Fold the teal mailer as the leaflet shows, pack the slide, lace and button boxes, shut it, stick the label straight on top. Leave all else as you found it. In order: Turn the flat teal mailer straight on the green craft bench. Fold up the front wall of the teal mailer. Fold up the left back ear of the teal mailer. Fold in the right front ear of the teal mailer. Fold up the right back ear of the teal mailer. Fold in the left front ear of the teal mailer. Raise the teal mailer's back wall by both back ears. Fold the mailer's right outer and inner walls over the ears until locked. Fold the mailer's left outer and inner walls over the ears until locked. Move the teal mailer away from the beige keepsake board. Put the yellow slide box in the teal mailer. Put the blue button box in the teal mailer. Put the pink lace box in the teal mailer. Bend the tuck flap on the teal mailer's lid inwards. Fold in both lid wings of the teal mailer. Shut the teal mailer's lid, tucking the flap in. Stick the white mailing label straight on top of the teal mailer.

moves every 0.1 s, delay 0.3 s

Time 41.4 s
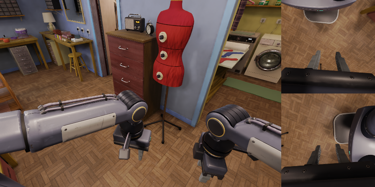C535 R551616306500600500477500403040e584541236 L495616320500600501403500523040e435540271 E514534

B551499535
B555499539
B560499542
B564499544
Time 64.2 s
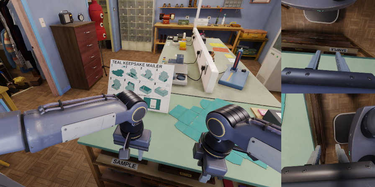C535 R550616306500600500477500403040e581541239 L495616320500600501403500523040e431540273 E514534

B498449500
B498452499
B499456499
B500461500
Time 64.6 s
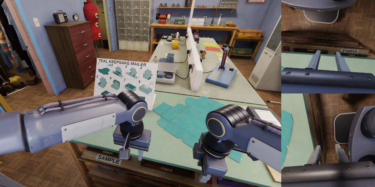C535 R551616306500600500477500403040e581541238 L495616319500600501403500523040e432540273 E514534

B500466500
B499471500
B499475500
B499479500
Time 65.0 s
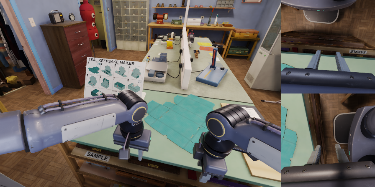C535 R550616306500600500477500403040e582541238 L495616319500600501403500523040e432540273 E514534

B500485500
B500491500
hold
hold
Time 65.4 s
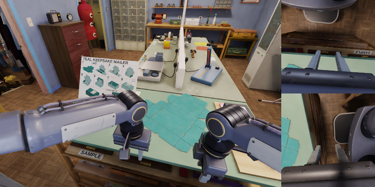C535 R550616306500600500477500403040e583541238 L495616319500600501403500523040e433540272 E514534

hold
hold
hold
E496505
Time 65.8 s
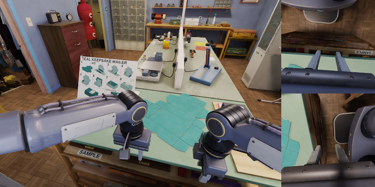C535 R551616306500600500477500403040e584541237 L495616319500600501403500523040e435540272 E514534

E482526
E462553
E447574
E448573
E464551
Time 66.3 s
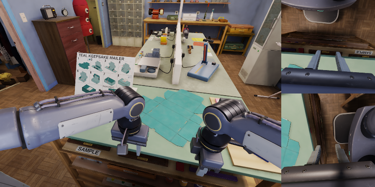C538 R548615308500600500480500402040e584540241 L492615320500600501402500520040e433539270 E512537

hold
hold
hold
hold
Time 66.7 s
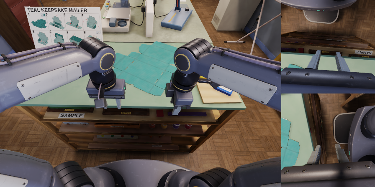C553 R531610319500600500500500400040e580534260 L474610319500600501400500500040e426534259 E501553

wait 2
R501502520500502500497 L504503520500503500496
R503504542500505500500 L508506542500507500492
R504507554500506500500 L510509553500508500500
R504506552500506500500 L509509551500508500488
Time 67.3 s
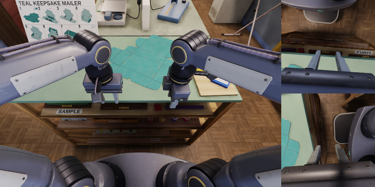C555 R530609319500600500501500400040e580534261 L473609319500600501400500499040e426533258 E500554

R504505550501506500495 L509508550500508500500
R504505551501506500492 L510508551500508500496
R503506552501506500500 L510508552501509500500
R503506551501506500497 L509508550501509500496
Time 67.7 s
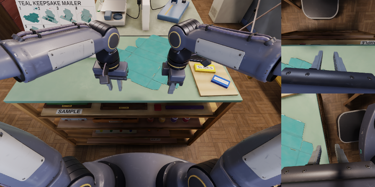C555 R531612339500600499494499400037e575535277 L476613338500600500400500509028e436533274 E500554

R503505551501506500500 L509507550501508500500
R504505551501506500497 L509507547501507500500
R503506551501506500500 L506504530500505500500
R503506550501506500500
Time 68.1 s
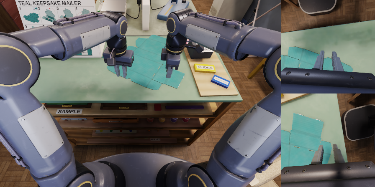C555 R532614361500600500485500401026e569540294 L480616360500600500402500522020e445539292 E500554

R503505549501506500500 L500499499
R503504547501505500500
R502503530500503500500
R501501510500501499497
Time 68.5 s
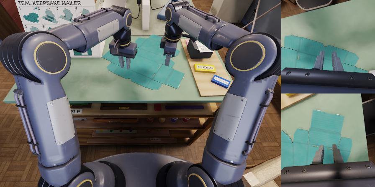C555 R533617383500600500476500403023e562551310 L482618373500600499404500529020e450545303 E500554

R501498500
R500498499501500500500
hold
hold
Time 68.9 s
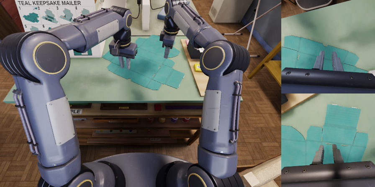C555 R534619396500600499472499404023e556562321 L482619373500600500404500529020e450545303 E500554

hold
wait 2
B504500501
B513500505
B521500508
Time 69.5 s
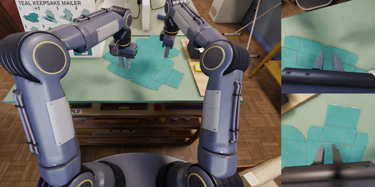C555 R534618397500600500472500404020e556562321 L482619373500600500404500529020e450545303 E500554

B522500508
B513500504
R500497496
hold
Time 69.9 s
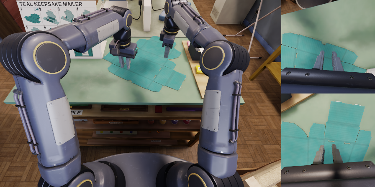C555 R534618397500600500472500404020e556562322 L482618374500600500404500529020e450545304 E500554

hold
hold
hold
hold
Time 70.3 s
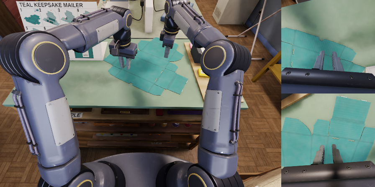C555 R534618396500600500472500404020e557561321 L482618373500600500404500529020e450545303 E500554

hold
hold
R500496499e499499502 L500496499e501498502
R500492499e499494502 L500492499e501493502
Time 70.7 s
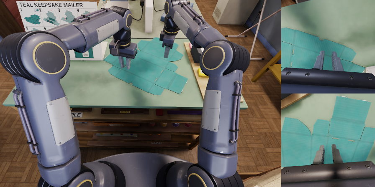C555 R534618396500600500472500404020e556562321 L482619373500600500404500529020e450545303 E500554

R500490499e499493502 L500490499e501492502
hold
hold
R502502500500501500494 L500502498500501500492
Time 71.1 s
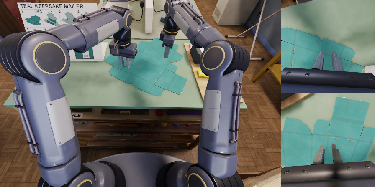C555 R534618396500600500472500404020e556562321 L482618373500600500404500529020e450546303 E500554

R513513506500505500500 L501514490500505500500
R526526512500509500488 L503528481500509500487
R533533515500510500500 L504535478500511500500
R533533516500511500493 L504535478500511500480
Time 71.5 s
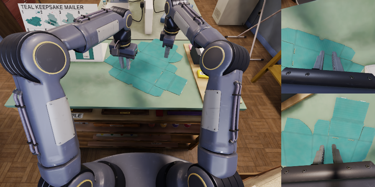C555 R535619397500600500470500405020e556562321 L483619373500600500405500530020e450545303 E500554

R532533515501511500500 L503533480500510500500
R528532513501509500500 L502530484501509499500
R518529508500506500500 L501526489
R506523503 L501520496500502500500
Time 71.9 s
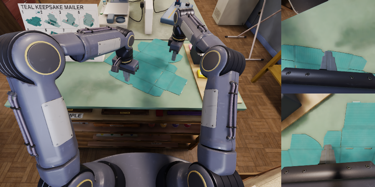C555 R548633404500600499456499410000e560570326 L484634364499600499410500544000e448544301 E500554

R497512500 L503511503
R493503500 L505503508
R490501501 L506500511
R489501500 L506500509
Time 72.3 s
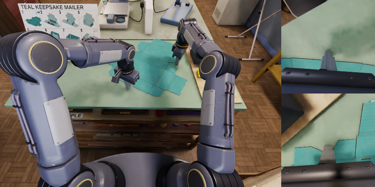C555 R555644407500600499450499414000e563577330 L485644361500600500414500550000e448545303 E500554

R491501491 L504500495
R494501480500499500500 L502500481
R496501472500498500500 L501500472500499500500
R497501471 L502500470500498500500
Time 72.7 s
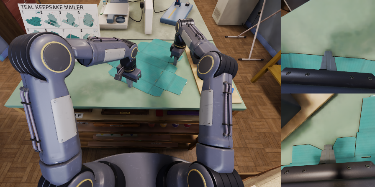C555 R552644408500600500449500414000e561578330 L487645365500600500414500550000e451548306 E500554

R497501473499497501500 L503500471500498500500
R496501474499496501500 L503500470500497500500
R495501477499495500500 L504500470500496500500
R494501479499495500500 L505500469500495499500
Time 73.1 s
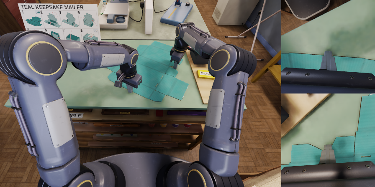C555 R551644400501600501451501413000e565567324 L488645356500600500413500549000e450544301 E500554

R492501482499493500500 L506500468500493499500
R490501485499490500500 L508500468500490500500
R485501490499487500500 L511500469500487500500
R481501496499484500500 L512500471500485500500
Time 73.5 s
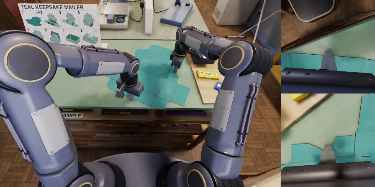C555 R550644391500600501457501410000e568561319 L490644342500600500410500543000e449540294 E500554

R476501504499482500500 L513500476500484500500
R473501510500482501500 L514500482500483500500
R471501515500482501500 L514500489500482499500
R471501517500483501500 L512499493500483499500
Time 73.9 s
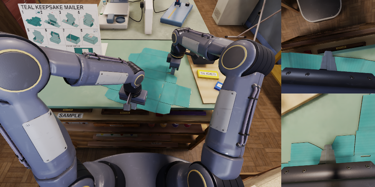C555 R545644389501600500475500403000e567559318 L494645330500600500403500525000e450536288 E500554

R482500512500489501500 L507499494500489500500
R496498505 L502497492
R502490501501499501500 L500489493
R502480496500499500511 L499481500500501499518
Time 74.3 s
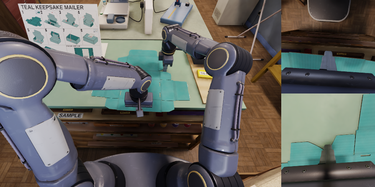C555 R535644394501600500497500400000e561565324 L499645326500600500400500502000e455535286 E500554

R503475480 L494481517
R506475464500500500523 L487485534500500500536
R508475456 L485488543
R508477455500500500534 L485488544500500500532
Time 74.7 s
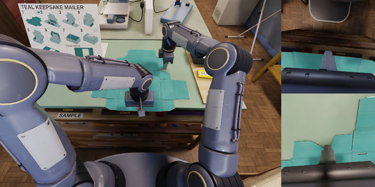C555 R535639394500600500501500400000e561565323 L500639325500600500400500500000e453534283 E500554

R506478455 L484489543
R503479455500500500514 L484489544500500500522
R498483455501500500500 L484489544
R494487455503500500505 L484488544501500500522
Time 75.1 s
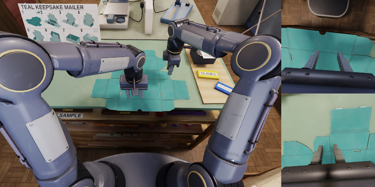C555 R538630377500600500501500400034e568551309 L494634343500600500400500499054e452536288 E500554

R488491455505500500500 L484488544
R482493456507500500504 L486489541
R479497458507500500500 L491493525
R477499457508500500504
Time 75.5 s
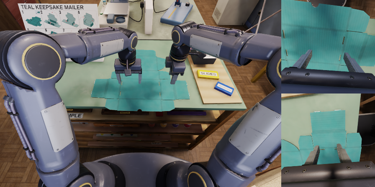C555 R537623358500600504501504400047e573541293 L487629362500600500400500499090e452541297 E500554

R476499456508500500500
R477499460507500500500
R486499475504500500500
hold
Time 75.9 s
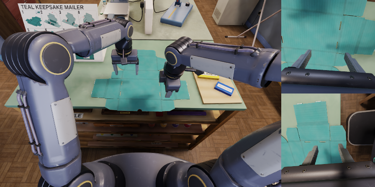C555 R530622342500599514501514401055e575535276 L483627371500600500400500499090e452545303 E500554

R500500499
hold
R499501499501500500500 L500502499
R496506498508501499500 L501517500500501500500
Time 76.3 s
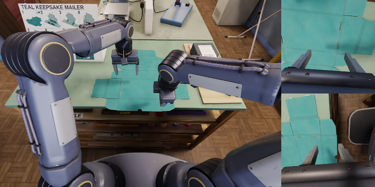C555 R524622331500598521501521402055e576534269 L484627371500600500400500499090e452545303 E500554

R492512496514501499497 L502534501499502501500
R490514495517501500500 L502536501
R489515495518501500500 L502530501500501500500
R489515494519501500500 L500521500
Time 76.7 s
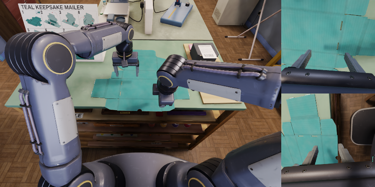C555 R523624331501596528500528404055e576534269 L484632372500600500400500500090e453546304 E500554

R489514494517501500500 L500516500
R493507496511500501500 L500508499
hold
R500500500
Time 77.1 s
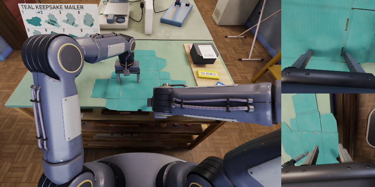C555 R519631329502586552499552414052e573533269 L484644372500600499400500502090e455550309 E500554

hold
R500501501
R500510504
R500521507
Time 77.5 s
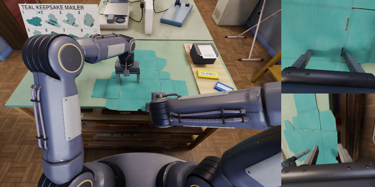C555 R518632329501582557499557418052e571533271 L485644373500600500400500502090e455550310 E500554

R501527508
R501526508
R500516508
R500504508
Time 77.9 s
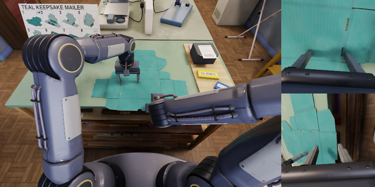C555 R517637330501582557499557418052e568533276 L484644373500600500400500502090e455550310 E500554

R501493506
R501485504
R500479505500500500497
R500474509
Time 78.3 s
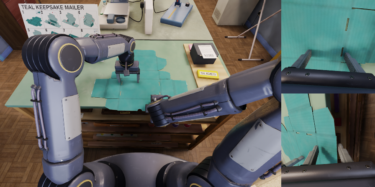C555 R518644334501582557499557418052e563535283 L485644373500600500400500502090e455550309 E500554

R499474515
R499475520
R498479525
R500485526
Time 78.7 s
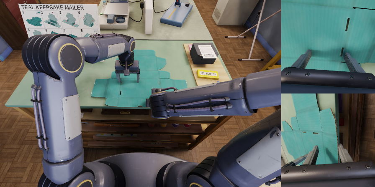C555 R518635337501583556499556417052e567534278 L484644373500600500400500500090e455550310 E500554

R500491528
R501497528
R501504529
R501510527
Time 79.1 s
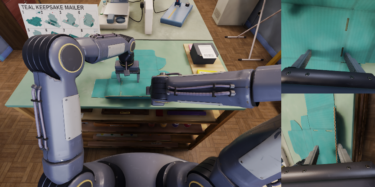C555 R518628346501583556499556417049e570534277 L485644373500600500400500500090e455550310 E500554

R501514521
R500515515 L499504498500502500495
R500511507 L493491501
L485476504499502500492
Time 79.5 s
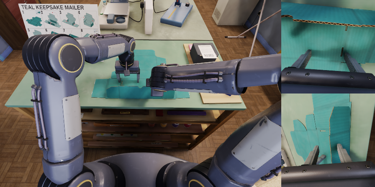C555 R518631357501583556499556417049e567535284 L485644373500600500400500500090e455550309 E500554

L476467507500501500500
L470468506
R500504501 L466471506
L469474506
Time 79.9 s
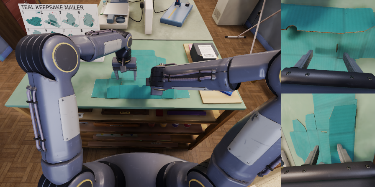C555 R518633359501582557499557418049e565536287 L480638374500600500400500502082e453549308 E500554

L480483504
L493494500500500500497
hold
hold
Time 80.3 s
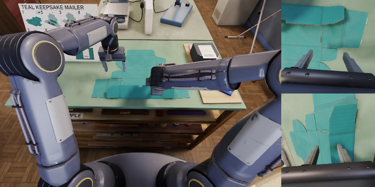C555 R518633360501582557499557418049e565536287 L467626377500600500400500502082e446546305 E500554

hold
hold
hold
hold
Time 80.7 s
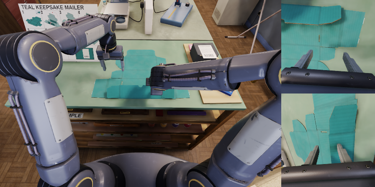C555 R518633360501582557499557418049e565537287 L467626377500600500400500502080e446546304 E500554

L501516508500499498500
L501531517500499496500
L500538520499499496500
L501534517500499496500
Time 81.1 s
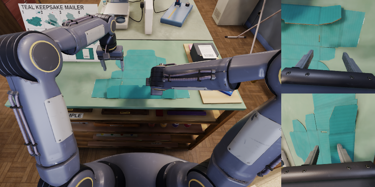C555 R518633360501582557499557418049e565537287 L467626377500600500400500502079e446546304 E500554

L501525510
L501515503
L504506499
L506502499
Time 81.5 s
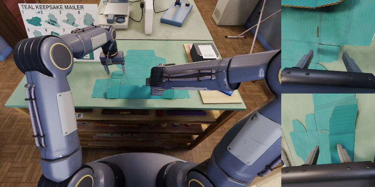C555 R518633359501582557499557418049e565536287 L467641385506600499400506500079e446554313 E500554

L508500500
L507499500500500499500
L505494499
R500503500 L504488498
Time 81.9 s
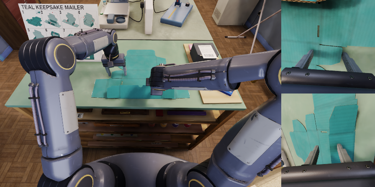C555 R518633360501582557499557418049e565536287 L468644385506600500400506500079e447555315 E500554

L505484497
L507484497
L508486498
L510487498
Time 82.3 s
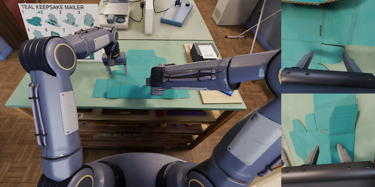C555 R518633359501582557499557418049e566536287 L470641385506600500400506500080e447555314 E500554

L512487498
L512488498
L509493498
L504498498500500498500
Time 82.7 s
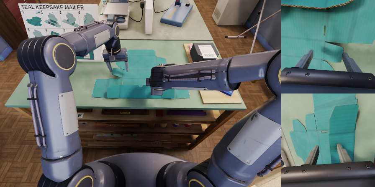C555 R518633360501582557499557418049e566536287 L472635385506600500400506500080e448553313 E500554

L494499499500500492500
L486500499500500486500
L482507499499499483500
L485514499499500483500
